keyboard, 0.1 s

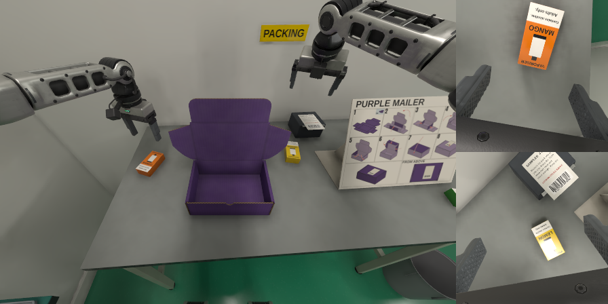R 272 230 529, 18 91 36, 90 0 -44, 110. L -288 362 450, 0 100 0, -95 0 31, 88. Base. Head 0 45. Camera 503, 0 71 71, 100 0 0

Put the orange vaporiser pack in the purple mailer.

L> f10 w1
